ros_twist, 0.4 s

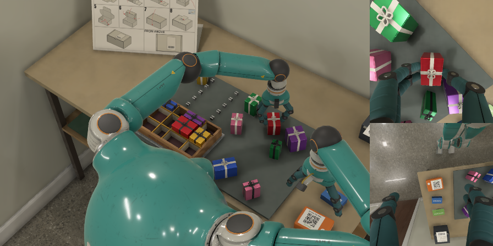R 301 -251 279, 0 0 -100, 0 100 0, 126, tips 0 -75 146, 12 74 147, -12 74 147. L 584 98 64, 0 0 -100, 68 -73 0, 39, tips 0 28 146, 12 -28 146, -12 -27 147. Base. Camera -485 -653 1620, 42 48 -77, 70 -72 -6

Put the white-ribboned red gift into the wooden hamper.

right_twist: {linear: {x: 0.000, y: 0.000, z: 0.000}, angular: {x: 0.00, y: 0.00, z: 0.00}}
right_gripper: {position: 0.126}
right_thumb: {thumb_x: 0.000, thumb_y: 0.000, thumb_z: 0.000}
right_index: {index_x: 0.000, index_y: 0.000, index_z: 0.000}
right_middle: {middle_x: 0.000, middle_y: 0.000, middle_z: 0.000}
left_twist: {linear: {x: -0.006, y: 0.005, z: 0.061}, angular: {x: 0.00, y: 0.00, z: 0.02}}
left_gripper: {position: 0.022}
left_thumb: {thumb_x: 0.000, thumb_y: -0.010, thumb_z: -0.003}
left_index: {index_x: 0.000, index_y: 0.010, index_z: -0.002}
left_middle: {middle_x: 0.000, middle_y: 0.012, middle_z: -0.004}
cmd_vel: {linear: {x: 0.000, y: 0.000}, angular: {z: 0.000}}
